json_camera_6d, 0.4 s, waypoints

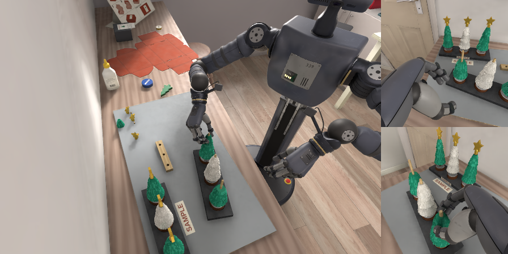R 67 43 896, 44 81 39, -62 59 -52, 27, tips 15 23 125, 24 62 126, 6 67 125, -10 40 64, -21 39 57. L 272 123 749, -45 32 84, 61 -57 55, 43, tips 15 -18 124, 24 -75 125, 6 -76 125, -9 -40 66, -22 -39 59. Base. Camera 883, 1 -66 -75
{"right": {"position": [0.067, 0.043, 0.896], "rotation": [0.652, 0.012, -0.758, -0.617, 0.590, -0.521], "gripper": 0.027, "thumb": [0.015, 0.023, 0.125], "index": [0.024, 0.062, 0.126], "middle": [0.006, 0.067, 0.125], "ring": [-0.010, 0.040, 0.064], "little": [-0.021, 0.039, 0.057]}, "left": {"position": [0.272, 0.123, 0.749], "rotation": [-0.655, -0.753, -0.062, 0.609, -0.575, 0.546], "gripper": 0.043, "thumb": [0.015, -0.018, 0.124], "index": [0.024, -0.075, 0.125], "middle": [0.006, -0.076, 0.125], "ring": [-0.009, -0.040, 0.066], "little": [-0.022, -0.039, 0.059]}, "base": [0.000, 0.000, 0.000]}

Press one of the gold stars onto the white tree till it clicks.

{"right": {"position": [0.042, 0.006, 0.883], "rotation": [0.642, 0.029, -0.766, -0.630, 0.589, -0.506], "gripper": 0.044, "thumb": [0.015, 0.016, 0.125], "index": [0.024, 0.076, 0.126], "middle": [0.006, 0.076, 0.125], "ring": [-0.010, 0.040, 0.066], "little": [-0.021, 0.039, 0.058]}, "left": {"position": [0.272, 0.124, 0.749], "rotation": [-0.655, -0.753, -0.062, 0.609, -0.575, 0.546], "gripper": 0.043, "thumb": [0.015, -0.018, 0.124], "index": [0.023, -0.076, 0.125], "middle": [0.006, -0.076, 0.125], "ring": [-0.009, -0.040, 0.066], "little": [-0.021, -0.039, 0.058]}, "base": [0.000, 0.000, 0.000]}
